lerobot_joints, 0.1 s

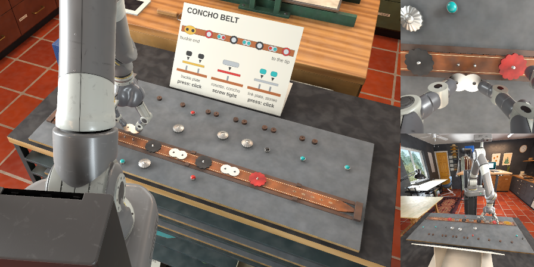R joints 1 33 8 118 -17 34 -68, 528 48 65, 0 0 -100, 30 95 0, 32, tips 0 -29 176, 30 95 176, 0 27 179, -30 96 176. Torso joints 829. Base. Camera -344 -231 958, 69 5 -73, 7 -100 1
{"j1.pos": 0.8, "j2.pos": 33.5, "j3.pos": 7.6, "j4.pos": 117.9, "j5.pos": -17.1, "j6.pos": 33.7, "j7.pos": -68.0, "grip.pos": 21, "thumb_x.pos": 0.0, "thumb_y.pos": -28.8, "thumb_z.pos": 176.2, "index_x.pos": 30.3, "index_y.pos": 95.0, "index_z.pos": 175.9, "middle_x.pos": 0.0, "middle_y.pos": 26.9, "middle_z.pos": 178.8, "ring_x.pos": -30.3, "ring_y.pos": 96.3, "ring_z.pos": 176.0, "t1.pos": 829.2, "forward.pos": 0.0, "left.pos": 0.0, "turn_left.pos": 0.0}

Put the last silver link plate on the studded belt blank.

{"j1.pos": -0.2, "j2.pos": 32.8, "j3.pos": 7.5, "j4.pos": 120.5, "j5.pos": -16.7, "j6.pos": 31.5, "j7.pos": -66.3, "grip.pos": 12, "thumb_x.pos": 0.0, "thumb_y.pos": -22.1, "thumb_z.pos": 174.4, "index_x.pos": 30.3, "index_y.pos": 94.9, "index_z.pos": 176.0, "middle_x.pos": 0.0, "middle_y.pos": 15.9, "middle_z.pos": 175.7, "ring_x.pos": -30.3, "ring_y.pos": 95.8, "ring_z.pos": 176.2, "t1.pos": 829.2, "forward.pos": 0.0, "left.pos": 0.0, "turn_left.pos": 0.0}
